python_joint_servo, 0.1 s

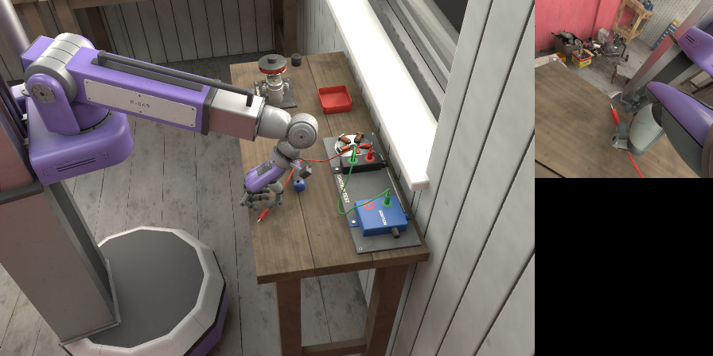R joints 33 78 87 -20 -110 160, 401 -321 14, -2 -14 -99, -98 19 0, 7, tips 18 29 104, 18 67 105, 7 36 87, -8 31 78, -18 32 70. Torso joints 630. Camera 175 -1084 950, 21 66 -72, 93 -36 -6
arm.servo_j([0.570, 1.360, 0.087, -0.352, -1.914, 2.784])
arm.gripper.move(0.007)
arm.move_thumb(0.018, 0.029, 0.104)
arm.move_index(0.018, 0.067, 0.105)
arm.move_middle(0.007, 0.036, 0.087)
arm.move_ring(-0.008, 0.031, 0.078)
arm.move_little(-0.018, 0.032, 0.070)
torso.move(0.630)

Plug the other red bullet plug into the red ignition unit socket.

arm.servo_j([0.598, 1.361, 0.097, -0.315, -1.937, 2.851])
arm.move_ring(-0.008, 0.031, 0.077)
